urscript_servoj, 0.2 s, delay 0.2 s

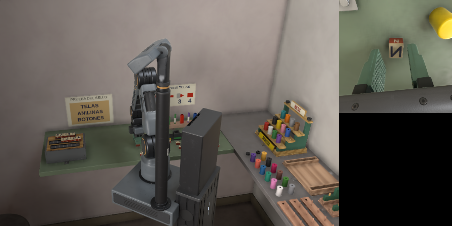R joints 45 27 123 0 30 87, 323 -263 39, 0 0 -100, -74 68 0, 34. Torso joints 526. Base. Camera -564 1139 1095, 39 -79 -47, -89 -45 3
servoj([0.7857, 0.4756, 2.1507, 0.0053, 0.5194, 1.5248])
rq_move(163)
set_torso([0.526])
set_base([0.000, 0.000, 0.0000])

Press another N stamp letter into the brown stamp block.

servoj([0.7940, 0.4780, 2.1252, 0.0106, 0.5495, 0.7621])
set_base([0.000, 0.000, -0.0001])
